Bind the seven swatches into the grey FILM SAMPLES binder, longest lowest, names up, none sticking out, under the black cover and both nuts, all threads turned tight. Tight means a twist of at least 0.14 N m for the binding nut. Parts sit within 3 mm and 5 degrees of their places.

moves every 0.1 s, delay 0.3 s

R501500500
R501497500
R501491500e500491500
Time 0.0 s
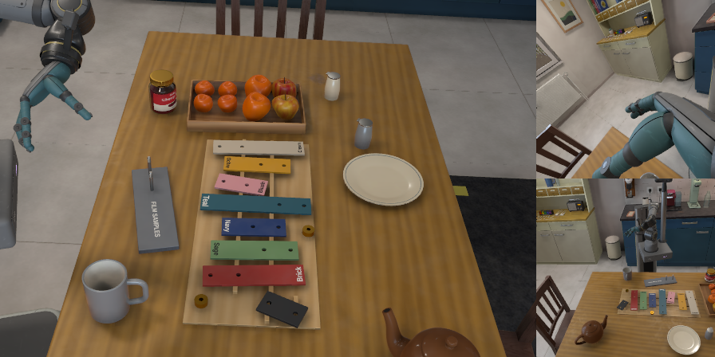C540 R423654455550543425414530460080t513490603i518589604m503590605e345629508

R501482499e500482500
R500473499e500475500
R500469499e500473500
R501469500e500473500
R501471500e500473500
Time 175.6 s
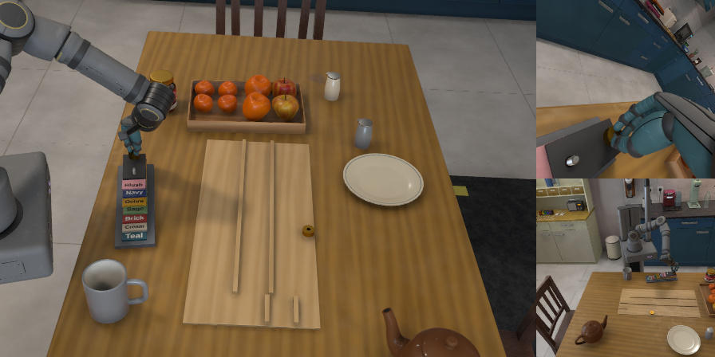C540 R433737551500600500443500582005t512530604i520548605m505548605e385648525

Rt501501500i500503501m501502501
Ri500504502
Rt501502500m501503502
Ri501504502
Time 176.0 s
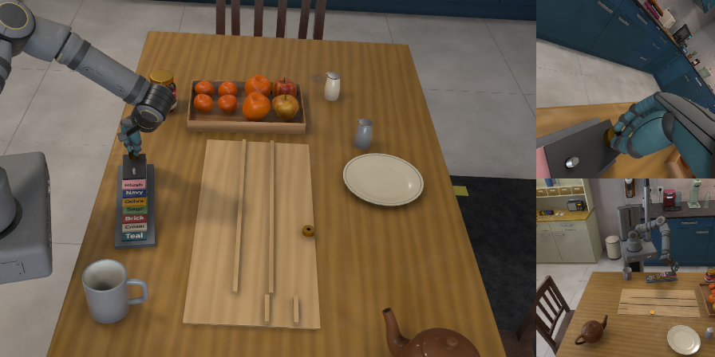C540 R433737551499600501443499582005t512529604i520547604m506547604e385648525

Rm500504502
R502513498498504500500i501505502
R502513498498511500500t502502500
R502513498498519500500i501506503m500504503
R502513499498526499500m500504503e487497500
R502513499498530499500m500504503e483497500
R503513499498531499500i501508503
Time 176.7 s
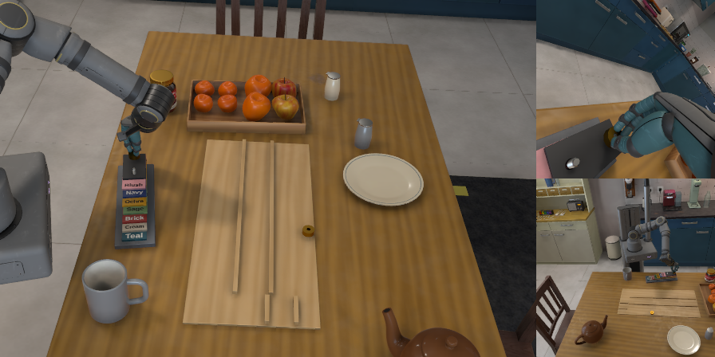C540 R433737551499600501449499586005t512529605i520547604m506548604e384647524

R502513498498530500500t504503499i501510503
R502513498498528500500
R502513497498522501500t505504499i502512503
R501513497498514501500t504504499i502513503
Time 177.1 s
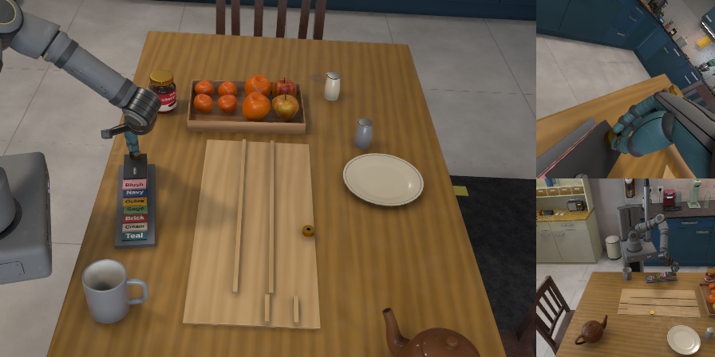C540 R433737551500600501478499598006t511528605i519544605m506550605e379644523

Ri502514503
Ri502515503m499499503
Ri502515503
R502513498t503504499i502515503m499498503
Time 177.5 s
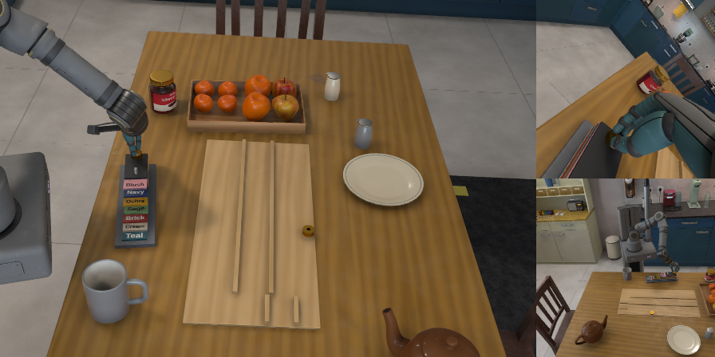C540 R433737551500600501501499600006t513529605i519545605m506552605e376641522

R502512498i503515502m499498502
R502508498m499497502
R502503497t503505498
R502496497t503506498i500496499m499497502e496498499
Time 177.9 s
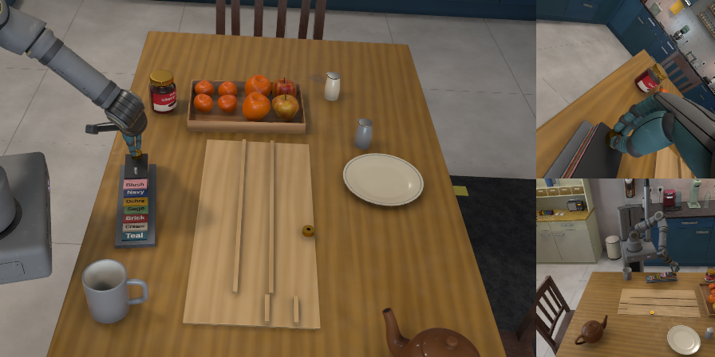C540 R433736551500600502501498600008t513528605i519548605m506551605e376641521

R501490497t503507498i498489499
R500485498t499503499i498491498m500498499
R500484499t497497501i499494499m501501498
R500488499
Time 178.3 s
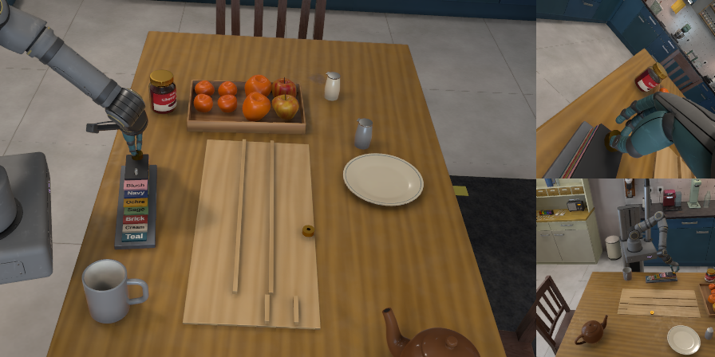C540 R433736551500600500502500600008t515532604i522558607m505548607e375640521

R501494499
Ri500499500
hold
hold
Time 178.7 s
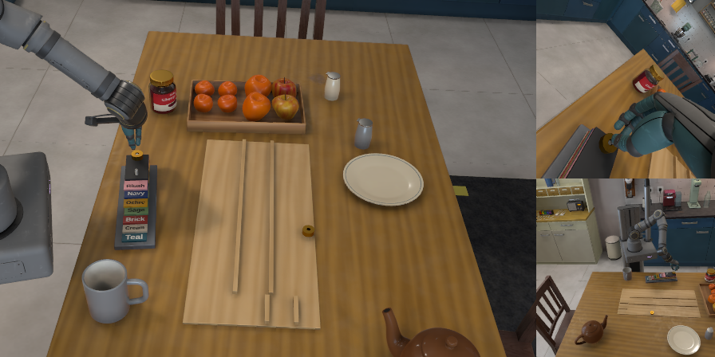C540 R433731550500600499502501600005t513531604i520550605m506549605e374637519

R502497499t500494500i500506500m500506500
R504494498500502500500t500488500i500511500m500511500
R510493495500505501500t500485500i500515500m500515500
R516495491500508501500
R524499487501512502500
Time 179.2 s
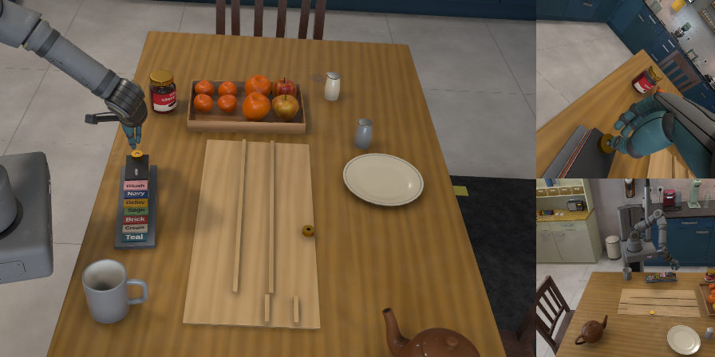C540 R434730550499600499503501600016t513525604i520554605m506554605e374637519

R531502484501516503500e517507504
R538504481501520504500e522510506
R545505478501523505500e527512505
R552506474502526505500e533512504
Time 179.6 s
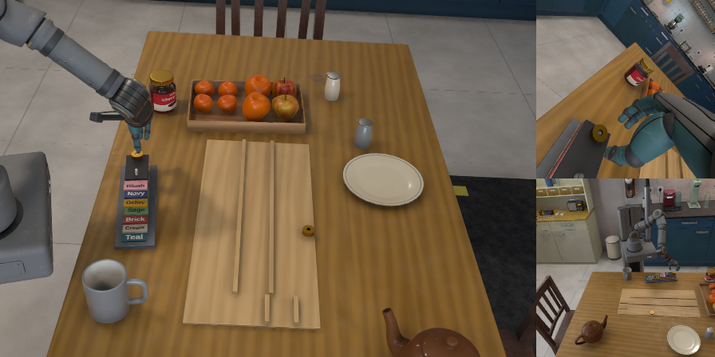C540 R440730547497600500515500599037t513515604i520565605m506565605e377637519

R557507470503530506500e538514502
R562508468504532505500e540515500
R564508467504534505500e541516497
R565508466504534505500e541517494
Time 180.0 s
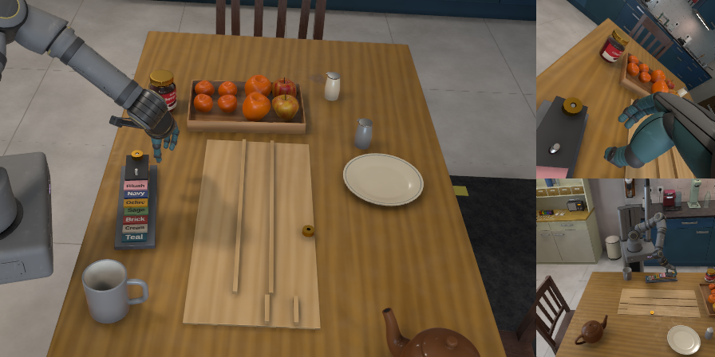C540 R456731540492600503542501591038t512514604i520565605m506565605e388641521

R565508466505534505500e540518492
R564508466506534504500e538518490
R563508467506534503500e537519488
R562508467506534502500e536519486
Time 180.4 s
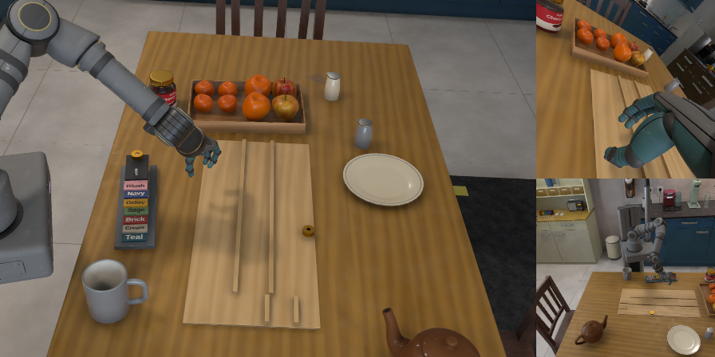C540 R475734531488599511570501571038t512514604i520565605m506565605e398645520

R562508467506533502500e534519484
R561507468507533501500e533520482
R560507468507532501500e530521481
R555507471506530500500
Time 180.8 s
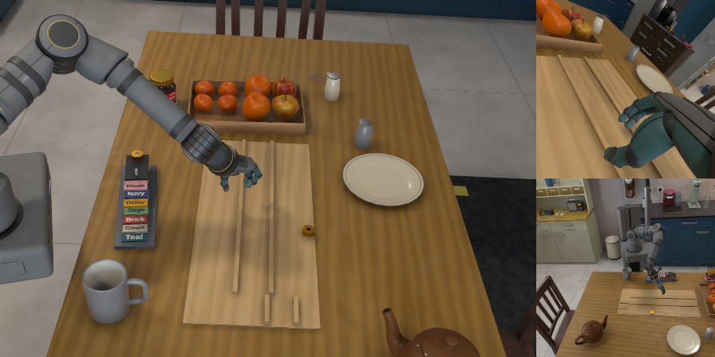C540 R499737520490597523594501535038t512514604i520565605m506565605e414653515

R550506474505528499500
R544505477505524499500
R538504480504521498500
R531503484504517498500
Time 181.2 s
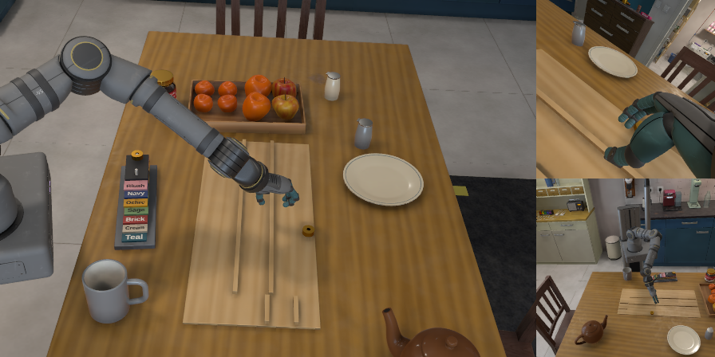C540 R518739511499595532600501501038t512514604i520565605m506565605e424660509

R525503488503513499500
R518502492502509499500
R512501494501506499500
R506500497500504499500
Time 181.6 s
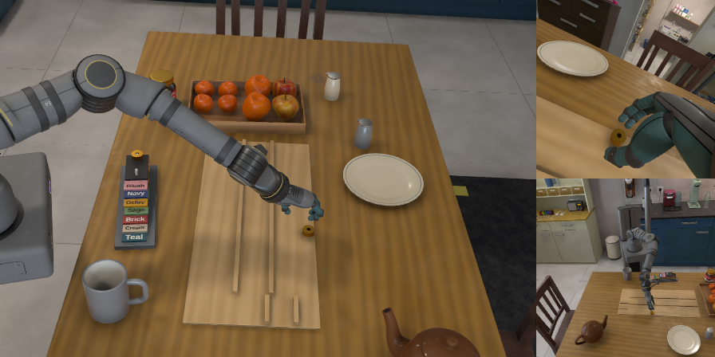C540 R530741505507593535598501479038t512514604i520565605m506565605e430665504

hold
hold
hold
R500500499
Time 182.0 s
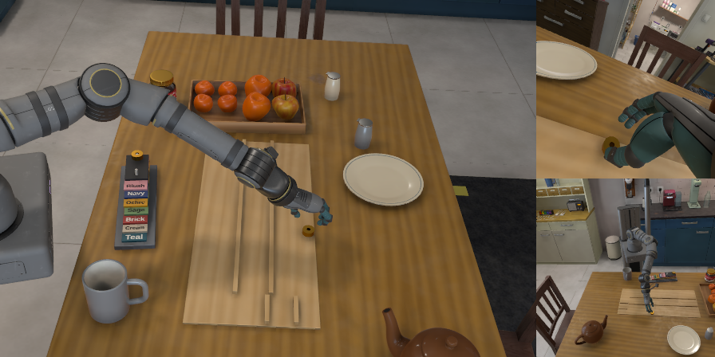C540 R533741504510593536596500474038t512514604i520565605m506565605e431667502

hold
R500502499
R500507500
R500514500501500500500
R500521500
R500524499
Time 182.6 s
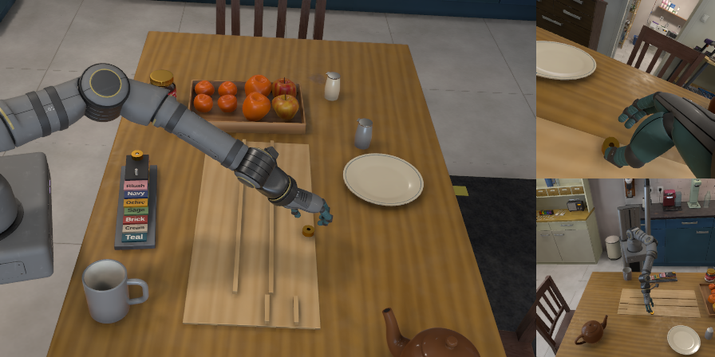C540 R533741504510593535596500474038t512514604i520565605m506565605e431668502

R500521499
R500515499
hold
hold
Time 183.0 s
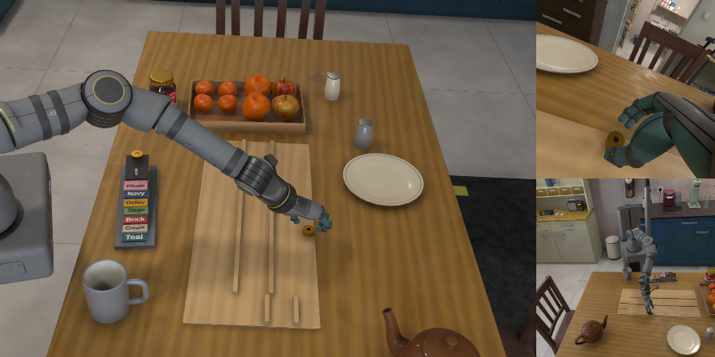C540 R533748504510593536596500474038t512514604i520565605m506565605e433672501

hold
hold
Rt500503500i500497500m500497500
Rt500505500i500495500m500495500
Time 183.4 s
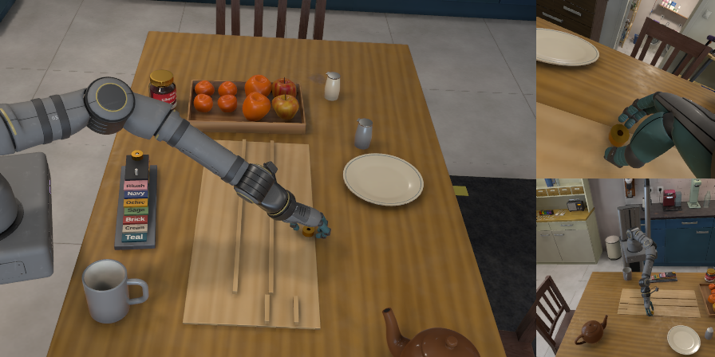C540 R533751504510593536596500474038t512514604i520565605m506565605e433673500

Rt500505500i500495500
Rt500504500i500495500m500495500
Rt500504500i500495500m500495500
Rt500504500i500494500m500495500
Rt500504500i500494500m500495500
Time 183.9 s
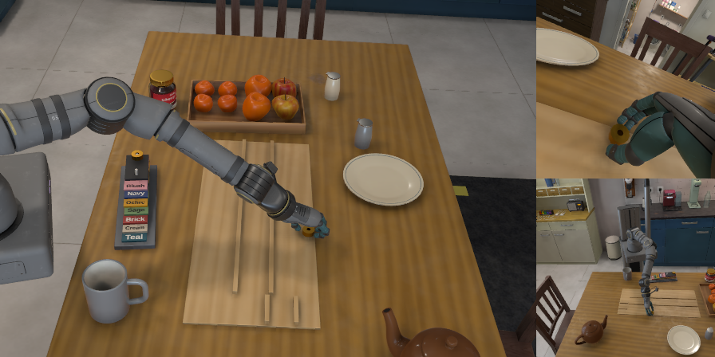C540 R533751504510593536596500474028t513519604i520559605m506560605e433673500

Rt500499500i500496500m500499500
Rt500505499i499498499m499498499
Rt501511497i499496498m499496498
Rt501513497
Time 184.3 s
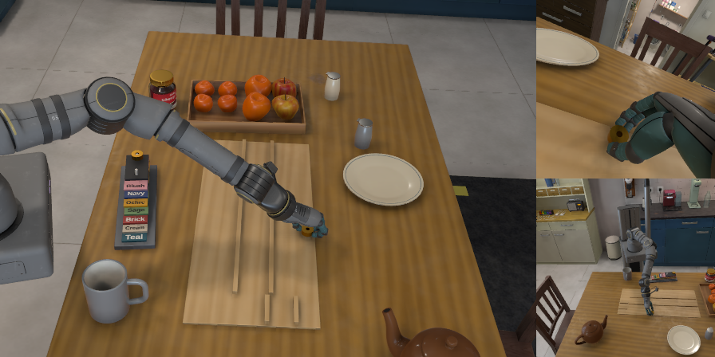C540 R533751504510593536596500474022t513520605i521555606m506556606e433673500

Ri499495498
Ri499494498m500495498
Rt501511497
Rt501512497i499493499
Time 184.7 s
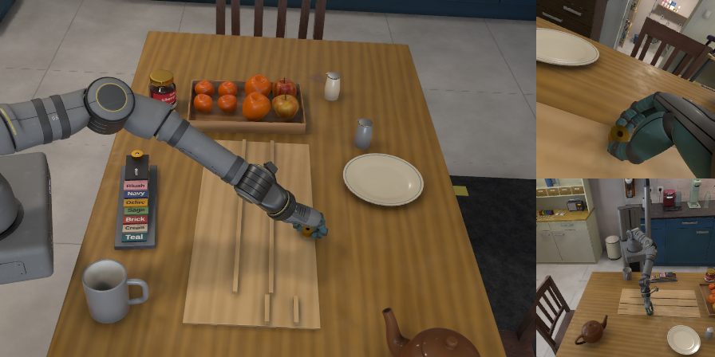C540 R533751504510593536596500474020t513522604i520555605m505556605e433673500

hold
hold
R500495500i499493498m500494498
R500489500t501513497
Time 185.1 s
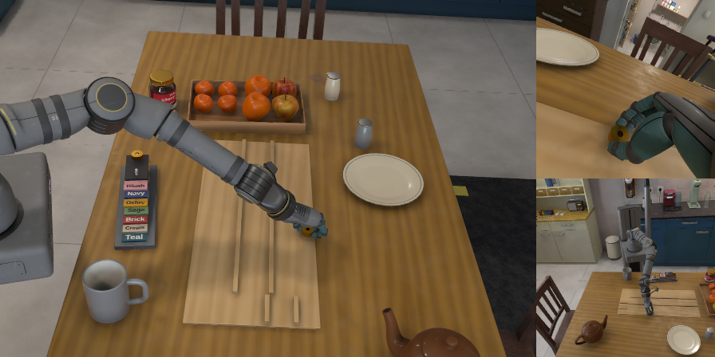C540 R533751504510593536596500474020t513522604i520555605m505555605e433673500

R500478500e496489506
R498470500500499500500e493482508
R487466504500495500500e489474513
R474468508500490500500e483467517
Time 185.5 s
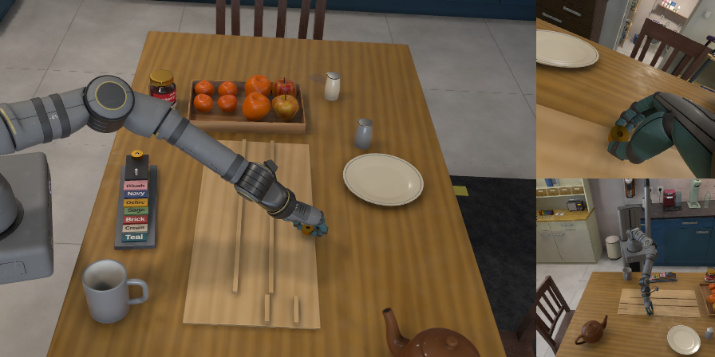C540 R533748504510593536596500474020t512522604i520554605m505555605e432671501

R459476514500484500500e476465521
R448485518500480500500e474468521
R440492521500477500500e472471520
R436495522500476501500e471474519
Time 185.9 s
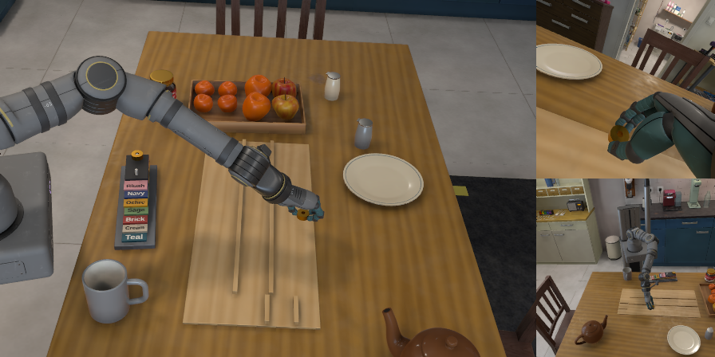C540 R526738506507593537598500482020t512522604i520554605m505555605e427662506

R434496523500475501500e470476517
R434496523500475501500e471479515
R434497523500475500500e471480512
R434497523500475500500e470481511
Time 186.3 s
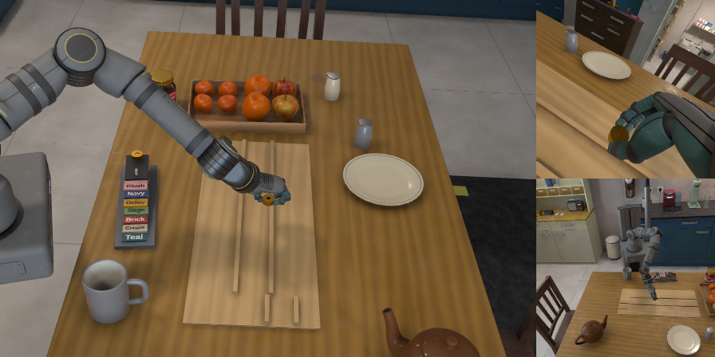C540 R505736513497593537600500509020t512522604i520554605m505555605e418653513

R434497523500474501500e471482509
R434496523500474501500e470483508
R434496523500474501500e470483506
R434496523500475501500e469484505
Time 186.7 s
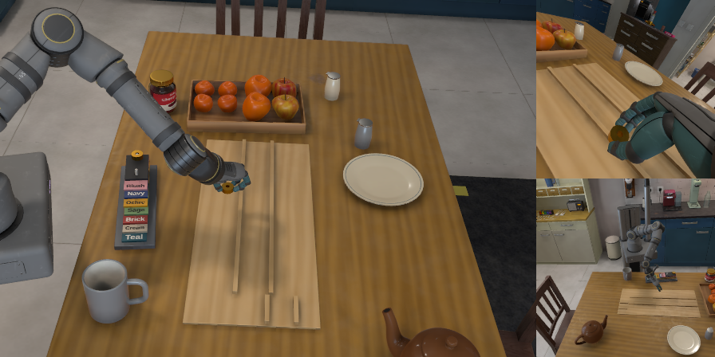C540 R483735520487593535593499536020t512522604i520554605m505555605e407646516

R435496523500475501500e469484503
R437497523500476501500e469485502
R442497521500477501500e472487500
R448497518500480501500e474489499
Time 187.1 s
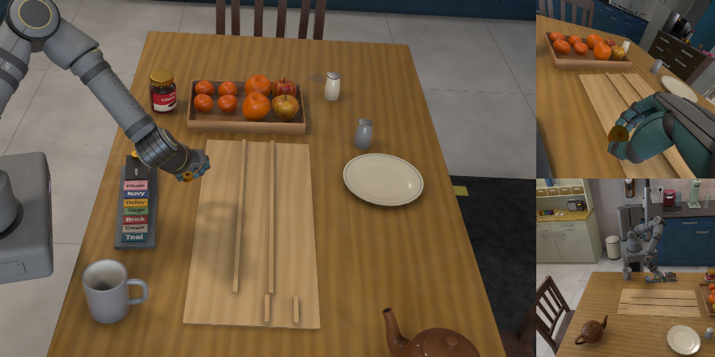C540 R461733528478593529579500561020t512522604i520554605m505555605e397640518

R458499514500483501500
R467501511500487501500
R478504507501491501500
R487506505
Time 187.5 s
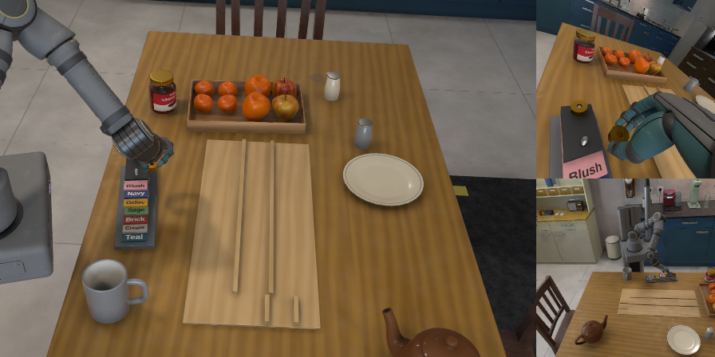C540 R442732533471593523563500578020t512522604i520554605m505555605e388636518

R494506502
R499503500500499500500
R500501499
hold
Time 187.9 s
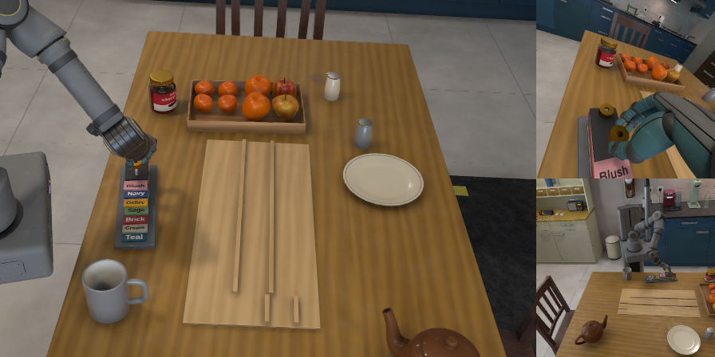C540 R436734536469593521556500583020t512522604i520554605m505555605e386636518

hold
R501499500t501513496i499493498m500495499
R502500501
R502501501
R502502501
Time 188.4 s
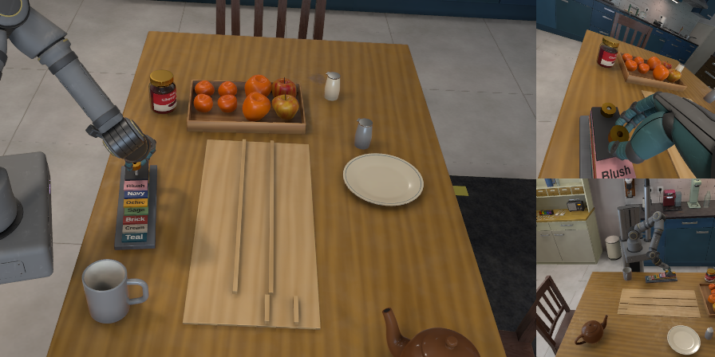C540 R436735535469593521556500583020t512522604i520554605m505555605e386637518

R502503500
R501503500
R501503500
R500502500
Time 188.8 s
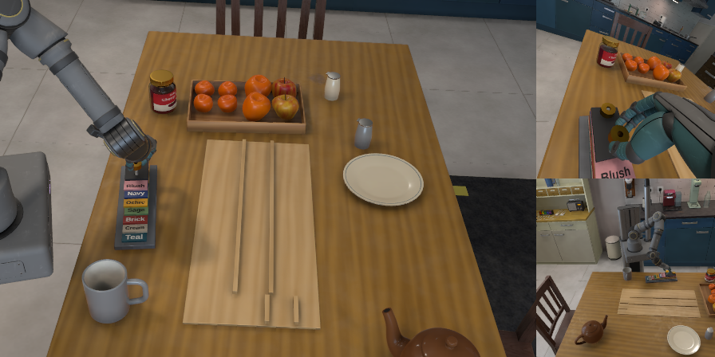C540 R436735536469593521556500583019t512523604i520554605m505556605e386637519

R499501499
hold
hold
R500500498
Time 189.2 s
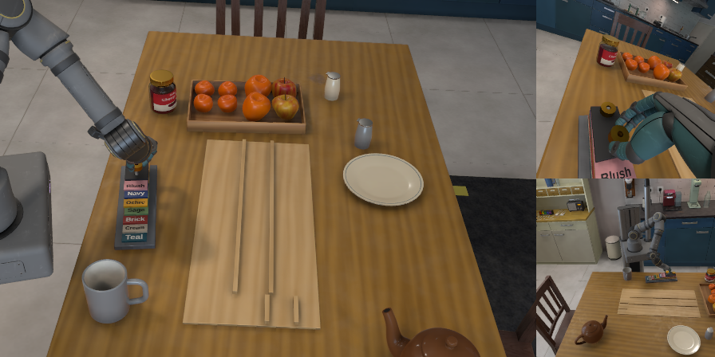C540 R436736536469593521556500583019t512522604i520554605m505555605e387638519

R501500498
hold
R502501500
hold
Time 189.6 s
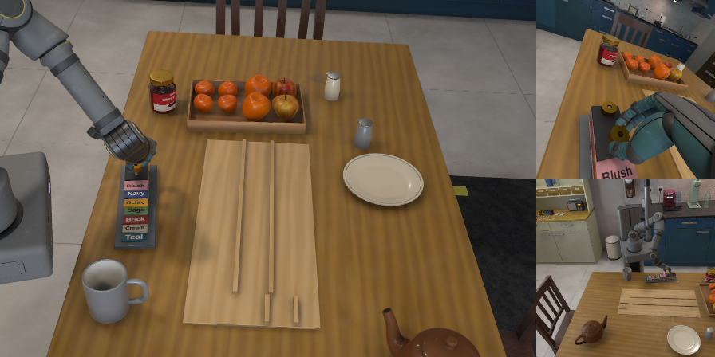C540 R436736536469593521556500583019t512523604i520554605m505556605e387638519

R501502500
R500502499
hold
hold
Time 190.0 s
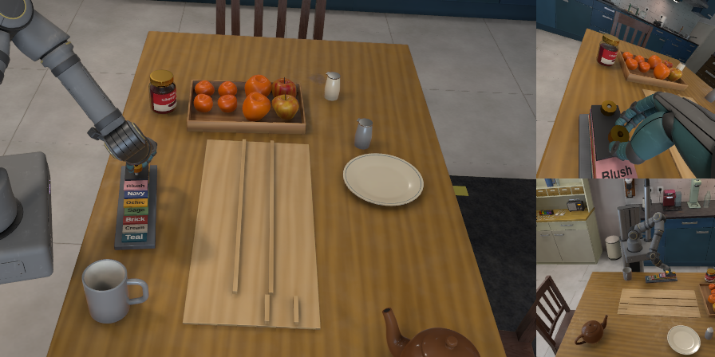C540 R436737536469593521556500583019t512523604i520554605m505556605e387638519

hold
R500502499
R501504499
R501504499
hold
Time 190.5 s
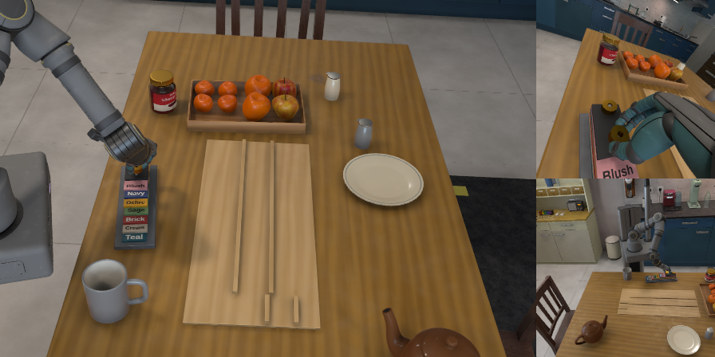C540 R436737536469593521556500583019t512523604i520554605m505556605e387639519

hold
Rt502510498i499494498m500496498
Rt501503499i499498499m500498499
Rt500499500i500501500m500501500
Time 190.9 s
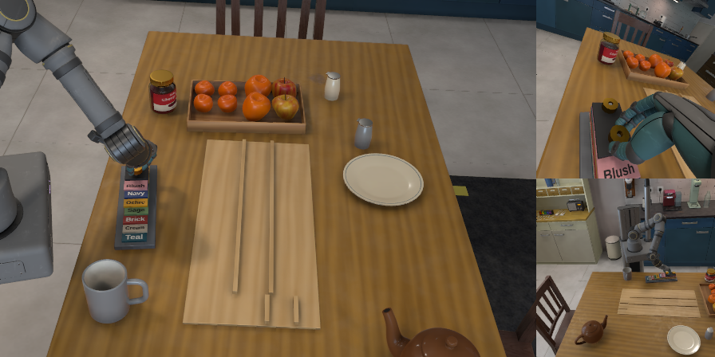C540 R436738536469593521556500583020t512522604i520554605m505555605e388639520

Ri500501500m500502500
Rt500498500i500502500m500502500
Rt500498500i500502500m500503500
Rt500494500i500507500m500506500
R500500500i500507500m500506500
